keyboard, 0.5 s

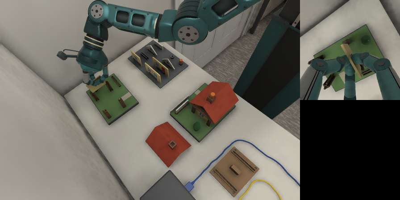R -278 524 377, -29 95 -13, 36 24 90, 1, tips 0 -7 151, 10 6 153, -6 3 151. Base. Camera 1464, -11 87 47, 99 13 0

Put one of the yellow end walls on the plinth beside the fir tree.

> f3 s1 z6
